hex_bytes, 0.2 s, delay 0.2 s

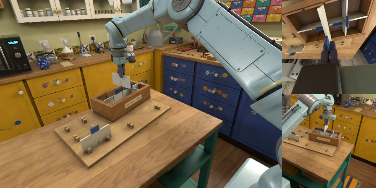R -100 238 697, 1 100 0, 62 -1 79, 3. Base. Camera 1279, -2 44 90, 100 5 0

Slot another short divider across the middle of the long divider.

8007FD88A80F80480EFFF800800800
